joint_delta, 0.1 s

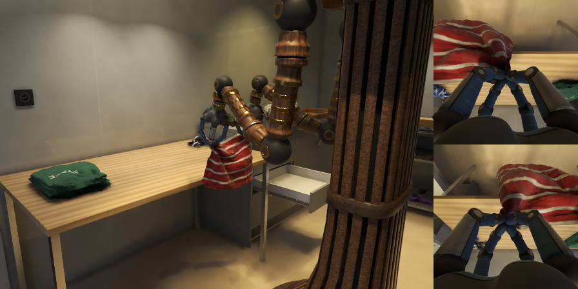R joints -37 2 23 126 -6 -110 -33, 566 -141 1011, 31 -1 -95, 69 70 22, 8, tips 0 -16 174, 12 0 172, -1 12 171, -10 1 171. L joints -27 3 11 124 -6 -110 -32, 570 119 1008, 31 -1 -95, -66 72 -22, 4, tips 0 11 176, 14 -1 175, 0 -13 176, -10 3 175. Torso joints 530. Base. Camera -428 1121 1319, 67 -71 -22, -72 -69 0

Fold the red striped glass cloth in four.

R500500500500500500500492t500521486i471500479m501473480r526499480 L500500500500500500500496t500475481i463501470m501538469r535498471 B500500500
